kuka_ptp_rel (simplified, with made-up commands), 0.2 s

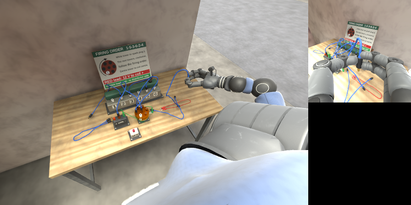R joints -35 28 61 131 -59 0 147, 485 -602 375, 92 23 -32, 24 -97 0, 6, tips 0 -16 158, 15 10 160, -15 15 160. Torso joints 938. Base. Head -38 50. Camera 110 -57 899, 51 -40 -77, -62 -78 0

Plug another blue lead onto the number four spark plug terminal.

PTP_REL {A1 0.25, A2 3.88, A3 2.18, A4 0.65, A5 -2.15, A6 5.09, A7 4.58}
GRIP(0.0)
